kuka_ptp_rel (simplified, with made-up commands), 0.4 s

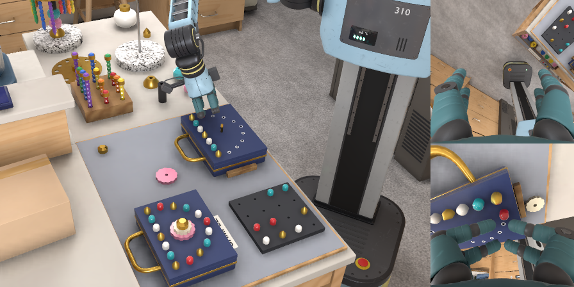R joints 81 87 -89 112 -74 86 -8, 361 -344 72, -18 29 -94, -85 -52 0, 15, tips 18 -16 107, 19 16 105, -19 11 108, -19 -10 108. L joints 145 38 -125 84 -51 98 -55, 475 232 343, 0 0 -100, 0 -100 0, 112, tips 19 66 131, 19 -66 131, -19 -66 131, -19 66 131. Torso joints 617. Base. Camera 1407 129 920, -71 -31 -64, -42 90 3

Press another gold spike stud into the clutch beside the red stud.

R: PTP_REL {A1 5.64, A2 -13.16, A3 -3.87, A4 -1.67, A5 0.36, A6 -4.24, A7 16.61}
R: GRIP(22.2)
R: SET_thumb({thumb_x 0.0, thumb_y 0.7, thumb_z 2.3})
R: SET_index({index_x 0.0, index_y -1.4, index_z 2.1})
R: SET_ring({ring_x 0.0, ring_y -0.7, ring_z 0.9})
L: PTP_REL {A1 0.06, A2 -0.15, A3 -0.20, A4 0.05, A5 0.12, A6 -0.18, A7 0.02}
